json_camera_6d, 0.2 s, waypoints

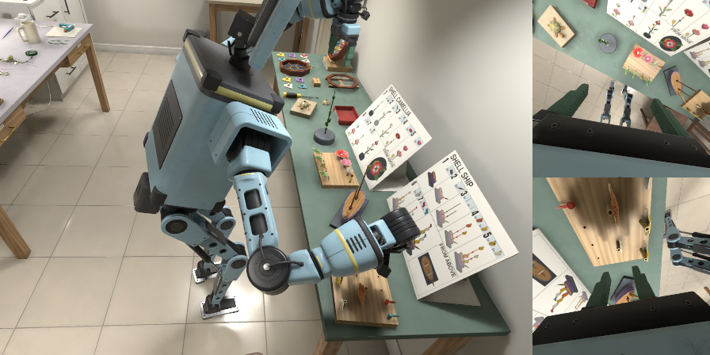R 287 209 930, -7 46 88, -100 -5 -6, 38. L 263 -438 1194, -8 74 66, 33 65 -69, 110. Base. Camera 890, 8 -74 -66
{"right": {"position": [0.287, 0.209, 0.930], "rotation": [-0.016, 0.885, -0.464, -0.997, -0.047, -0.057], "gripper": 0.038}, "left": {"position": [0.263, -0.438, 1.194], "rotation": [0.941, -0.167, 0.296, 0.331, 0.646, -0.688], "gripper": 0.110}, "base": [0.000, 0.000, 0.000]}

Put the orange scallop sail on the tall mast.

{"right": {"position": [0.281, 0.256, 0.907], "rotation": [-0.069, 0.906, -0.417, -0.996, -0.086, -0.020], "gripper": 0.038}, "left": {"position": [0.263, -0.438, 1.194], "rotation": [0.941, -0.166, 0.296, 0.331, 0.647, -0.687], "gripper": 0.110}, "base": [0.000, 0.000, 0.000]}
